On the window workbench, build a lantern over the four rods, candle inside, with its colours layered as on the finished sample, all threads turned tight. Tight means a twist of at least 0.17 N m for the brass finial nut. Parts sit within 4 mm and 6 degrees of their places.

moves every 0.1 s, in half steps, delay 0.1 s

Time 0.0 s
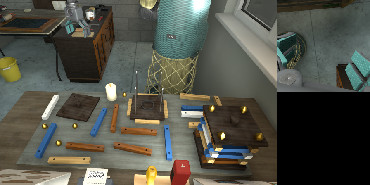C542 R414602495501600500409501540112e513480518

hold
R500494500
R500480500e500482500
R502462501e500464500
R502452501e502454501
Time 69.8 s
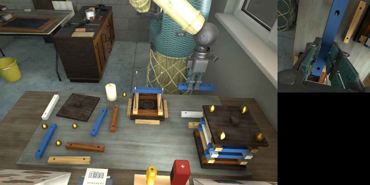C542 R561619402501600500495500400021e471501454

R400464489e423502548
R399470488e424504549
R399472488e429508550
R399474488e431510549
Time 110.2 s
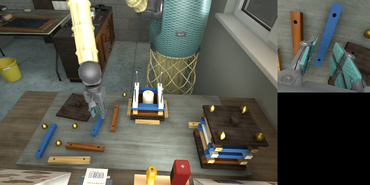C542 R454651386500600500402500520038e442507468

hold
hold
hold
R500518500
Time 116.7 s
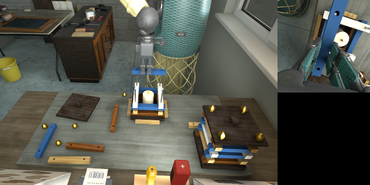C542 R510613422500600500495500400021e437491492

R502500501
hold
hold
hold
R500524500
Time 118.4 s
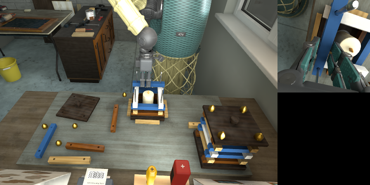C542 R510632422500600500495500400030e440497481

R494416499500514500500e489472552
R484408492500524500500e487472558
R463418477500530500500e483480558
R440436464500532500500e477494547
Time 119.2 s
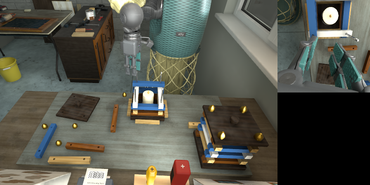C542 R495607413501600499465500406039e432492498

R410528451499532502500e486522489
R409530453499530502500e488522485
R410530451499530502500e487522483
R410530451499532502500e489524479
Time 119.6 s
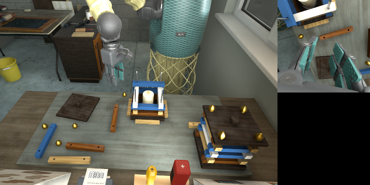C542 R473613401501600500441500419039e428497497

R412530452499532502500e491526478
R410528451499532502500e492526476
R412528452499530502500e494528472
R412530452499530502500e495530471
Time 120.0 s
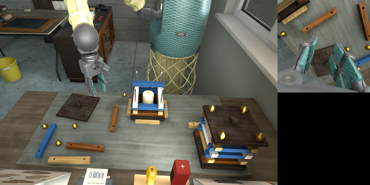C542 R454619390501600500424501435039e425503492

R412528452499532502500e496532469
R412528452499532502500e497534467
R412528452499532502500e497536463
R412528452499530502500e498540461
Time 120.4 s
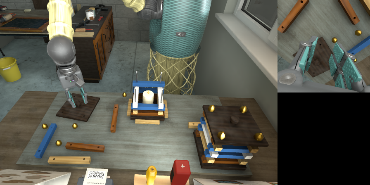C542 R434625380501600500411501455038e424511485

R412530452499530502500e501542458
R415536451499532502500e502548456
R417540452499532502500e502554452
R422550456499530502500e505560451
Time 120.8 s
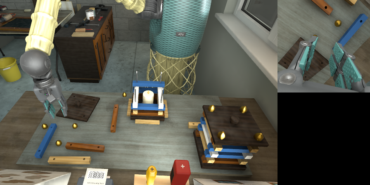C542 R417631371501600500403501474039e424520476

R438560463499528502500e505560454
R456568472499526502500e504558460
R476564485498520503500
R493552496498512503500
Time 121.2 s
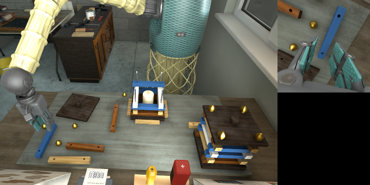C542 R401644361501600501400501499039e425534466

R502528501499506502500
hold
hold
hold
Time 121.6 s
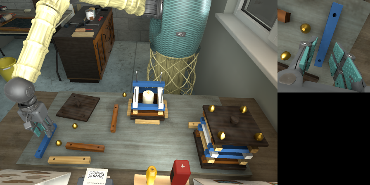C542 R399651361500600500400500505039e425537464

R500518500
R499536502
R499542502
R500532500
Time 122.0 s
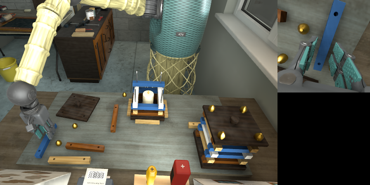C542 R399656361500600500400500505039e425540463

R502516501
hold
hold
R501498498500500500462
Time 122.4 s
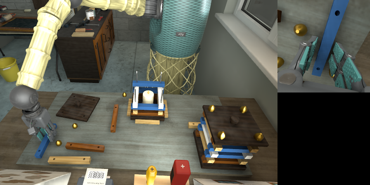C542 R399660361500600500400500505039e425542461

hold
hold
hold
hold
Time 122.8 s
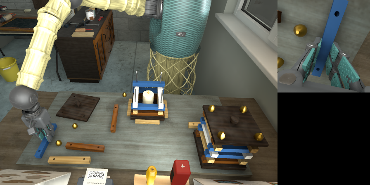C542 R399660361500600500400500505021e425542461

R502498501
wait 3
R502468501
R506438501500498500500
R524412508500486500500e495450530
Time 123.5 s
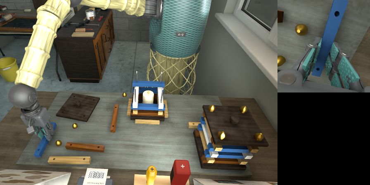C542 R399656361500600500400500505021e425541462

R543408515500472500500
R561414519500466500500
R578428523501464498500
R592440527501464498500
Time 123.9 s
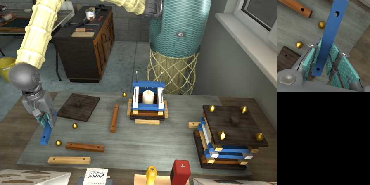C542 R409638364500600499401500484021e425528470

R597448530503464499500e505450534
R599456531503462499500
R599460531501462498500
R601462531501464498500
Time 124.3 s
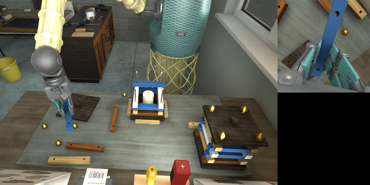C542 R429627371500600500409500458021e426516477

R603460532501464498500e509464522
R603460532500462500500e509470520
R601460531501462498500e513470517
R601460531501464498500e516472512
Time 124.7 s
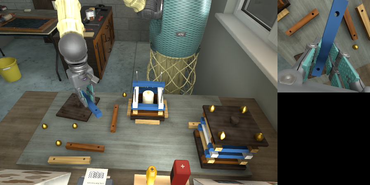C542 R451618378500600499424499434021e429508482

R601462531501464498500e515474510
R601462531501462498500e516474508
R601460531501462498500e518476504
R601460531501464498500e519478503
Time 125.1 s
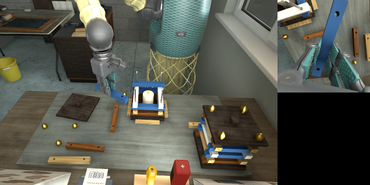C542 R472610384500600500446500416021e432501485

R601462531501464498500e521478501
R601466531500464500500e524480496
R601472531500464500500e526482493
R597490530501464498500e527490484
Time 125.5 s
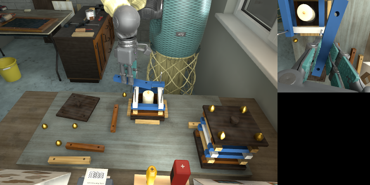C542 R494602391500600499470499405021e437496485

R587510526501468498500e522498476
R554532515501474498500
R520542506501480498500
R503530502
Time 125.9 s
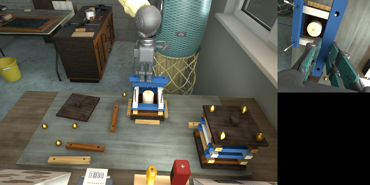C542 R509605396500600500492500400021e442494481

hold
R502498501500500500500
hold
R499500497
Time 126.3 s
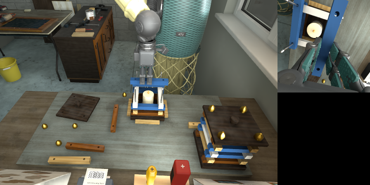C542 R509608396500600500495500400021e442496479

R499502494
R501502491
R502502489
R502502489
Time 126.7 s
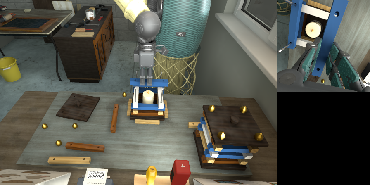C542 R509608395500600500495500400021e442496478

R500502488
R500500488497498501500
R501502491
R501504494
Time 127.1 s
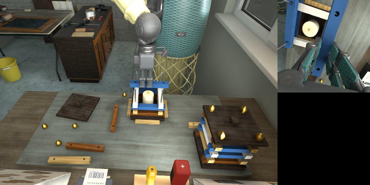C542 R509609392500600500496500400021e443497477

R501508498
R500510500
R500510500
R502510501
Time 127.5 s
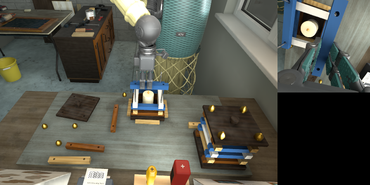C542 R509610392500600499496499400021e444497476

R502510501
R500510500
R500508500
R500500500
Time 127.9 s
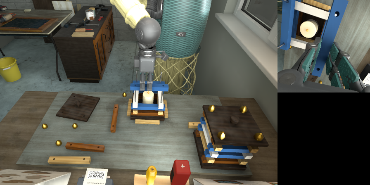C542 R509613392500600499496499400021e444498475

hold
hold
R502498501
hold
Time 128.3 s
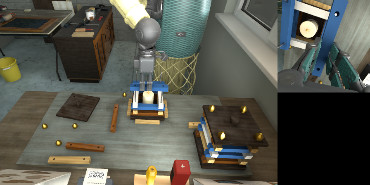C542 R509613392500600499496499400021e444498475

hold
hold
R500498500
R500496500
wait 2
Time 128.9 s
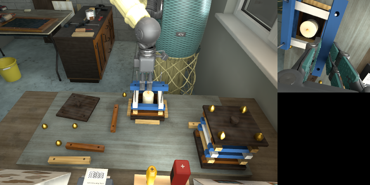C542 R509612392500600499496499400021e444498475

R500504500
R500506500
hold
R502502501
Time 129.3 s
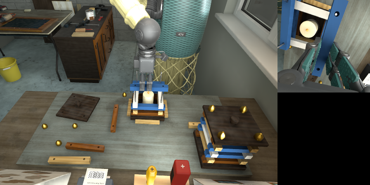C542 R509613392500600499496499400021e444498475

hold
hold
R501524498
R500552500
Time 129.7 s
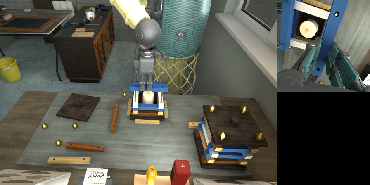C542 R509614392500600499496499400021e444498475

R500570500
R500570500e503528469
R502556501
R502536501500500500510
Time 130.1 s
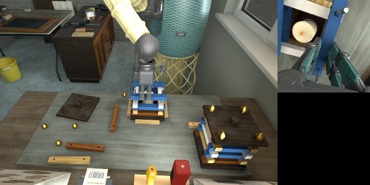C542 R509627392500600500496500400021e445503469

R502518501500500500508
hold
hold
hold
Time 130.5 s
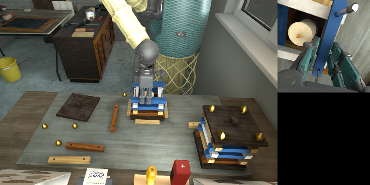C542 R509632392500600500496500400030e446505466

hold
hold
R500470500500500500504
R502438501
R510412499e495470535
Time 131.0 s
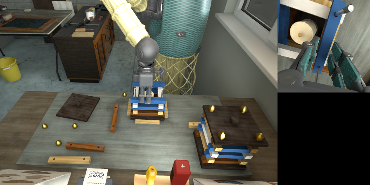C542 R509628391500600500496500400034e446504468

R524406496497500501500e504468531
R549416490e525466513
R575436486e549468490
R596466482500500500500e564478469
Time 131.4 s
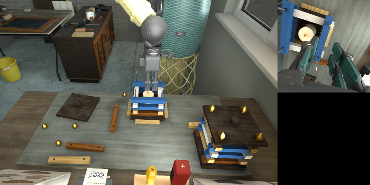C542 R516609390500600498496498400033e447496473

R604490480e573486456
R606510482497500501500e577494449
R606522482
R606526482
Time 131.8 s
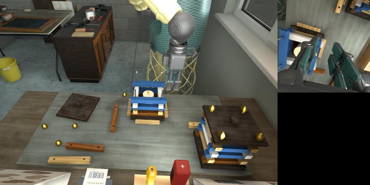C542 R538608387499600497496497400034e463493465

R603526482497500498500
R602532481e577516452
R596542482e579524450
R587558482497500501500e579530450
